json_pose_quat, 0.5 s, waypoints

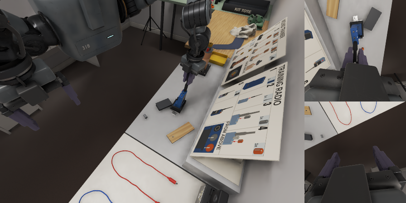R 410 -307 385, 0 0 -100, 0 -100 0, 94. L 498 195 208, 0 0 -100, -100 9 0, 16. Base. Camera 717 -269 673, -43 43 -80, 71 71 0
{"right": {"position": [0.410, -0.307, 0.385], "rotation": [0.000, -1.000, 0.000, 0.000], "gripper": 0.094}, "left": {"position": [0.498, 0.195, 0.208], "rotation": [0.002, -0.674, 0.739, -0.001], "gripper": 0.016}, "base": [0.000, 0.000, 0.000]}

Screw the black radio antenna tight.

{"left": {"position": [0.499, 0.195, 0.208], "rotation": [0.001, -0.644, 0.765, -0.001], "gripper": 0.000}}
